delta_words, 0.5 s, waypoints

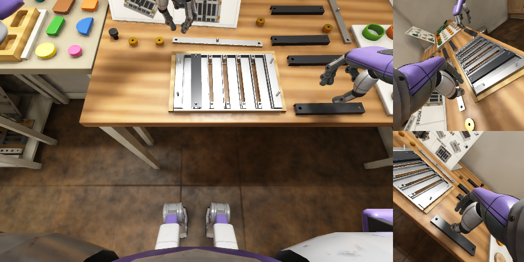R 316 349 239, -1 100 0, -19 -1 98, 33, tips 15 22 125, 24 71 125, 6 71 125, -10 40 66. L -48 336 427, 1 100 0, -100 1 3, 12, tips 15 -34 124, 24 -60 125, 6 -60 125, -10 -40 66. Base. Head 0 69. Camera 433, 0 93 36, 100 0 0

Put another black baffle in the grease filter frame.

R right 39 down 32 near 9 cw 10 tipright 1 open 1t499500500m500500500r500500500 L right 0 open 1t500500499i500500500m500501499r500501500
